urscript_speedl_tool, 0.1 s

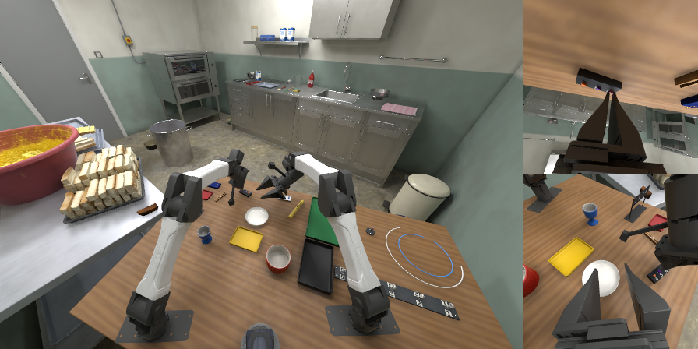R -4 529 546, -79 57 -24, -41 -18 89, 45. L -107 631 680, 21 80 56, -94 1 34, 6. Camera 1508, 0 62 79, 100 0 0

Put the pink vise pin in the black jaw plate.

speedl(in_tool([0.000, 0.000, 0.000, 0.00, 0.00, 0.00]), a=5) # right
rq_move(104) # right
speedl(in_tool([0.000, 0.000, 0.000, 0.00, 0.00, 0.00]), a=5) # left
rq_move(184) # left
